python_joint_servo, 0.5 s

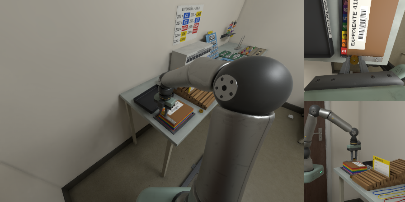R joints 12 16 26 111 -8 55 56, 479 80 79, 0 0 -100, -62 -78 0, 25. Torso joints 370. Base. Head 0 42. Camera 16 150 588, 74 0 -67, 0 -100 0
arm.servo_j([0.204, 0.274, 0.445, 1.934, -0.139, 0.968, 0.976])
arm.gripper.move(0.025)
torso.move(0.370)
base.move(0.000, 0.000, 0.000)
head.move(-0.001, 0.732)

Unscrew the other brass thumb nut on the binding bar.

arm.servo_j([0.349, 0.304, 0.624, 1.930, -0.215, 0.978, -0.051])
arm.gripper.move(0.015)
